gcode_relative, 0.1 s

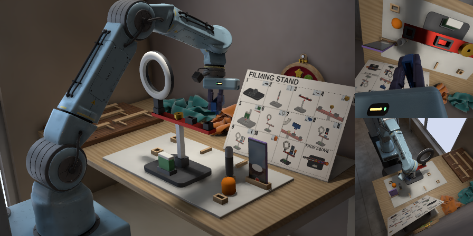R 585 12 243, -27 -15 -95, -48 88 0, 16. Base. Camera -407 -1090 738, 58 74 -33, 77 -63 -7

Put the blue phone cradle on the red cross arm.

G91 G1 X-8.3 Y3.2 Z4.4 A0.1 B0.1 C6.8 S0.0
